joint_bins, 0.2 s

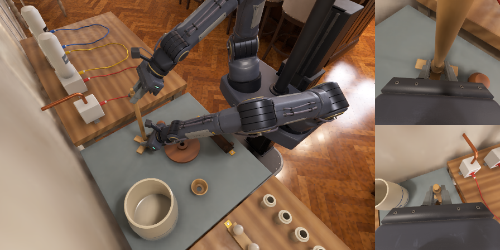R joints -57 36 -59 98 -15 22 34, 600 -196 317, 67 -19 -71, -27 -96 0, 17. L joints -17 79 14 69 -39 4 -7, 600 -196 32, 39 -60 -70, -83 -55 0, 33. Torso joints 511. Base. Camera 754 300 858, -35 -45 -82, -80 60 2

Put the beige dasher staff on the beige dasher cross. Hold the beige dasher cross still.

119 144 115 122 133 138 150 79 128 128 128 128 128 128 128 0 128 128 128 128
